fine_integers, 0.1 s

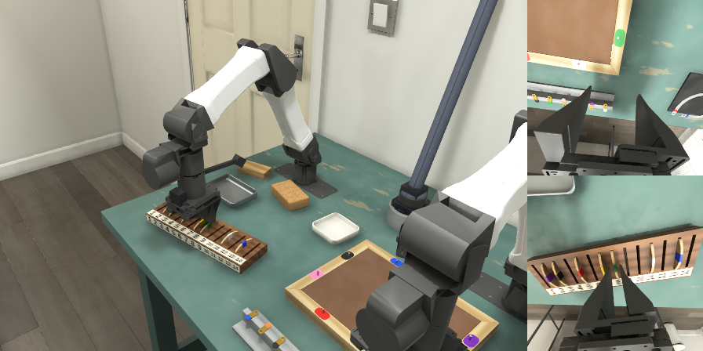R 401 -251 54, -1 0 -100, -24 97 0, 16. L 396 294 109, -2 -3 -100, 5 100 -3, 75. Camera 821 468 649, -54 -67 -51, -78 62 0
40146,-25113,5371,3711,-31121,59,1593,39643,29446,10870,-794,-31206,476,7500

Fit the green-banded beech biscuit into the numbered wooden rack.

40172,-25113,5154,3712,-31141,58,1593,39641,29437,10870,-797,-31206,476,7500
